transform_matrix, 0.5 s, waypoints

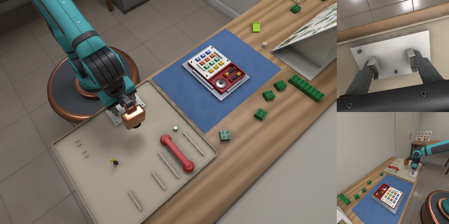R 516 -124 26, 0 0 -100, 27 96 0, 69. Camera 846 -274 646, -27 33 -91, 81 59 -3
matrix: -0.963 0.269 -0.004 0.516 0.269 0.963 0.000 -0.124 0.004 -0.001 -1.000 0.026; gripper: 0.069

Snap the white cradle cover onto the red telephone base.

matrix: -0.964 -0.264 -0.004 0.554 -0.264 0.964 -0.003 -0.073 0.005 -0.001 -1.000 0.084; gripper: 0.058
